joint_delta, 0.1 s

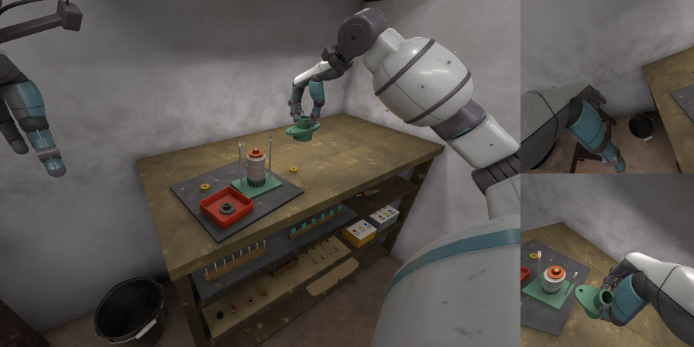R joints -1 74 71 111 74 -89 20, 539 -683 232, 3 0 -100, 96 -29 3, 30, tips 21 28 153, 35 79 154, 9 77 154. L joints 141 20 -80 103 70 -96 81, 721 -110 283, 0 0 -100, -100 0 0, 119, tips 22 14 152, 30 -130 154, 6 -130 154. Torso joints 278. Camera 233 -71 449, 52 -67 -53, -79 -61 0

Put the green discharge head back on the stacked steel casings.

R508551487506513496553486t503531491i497484494m499486494 L500500500500500500500500
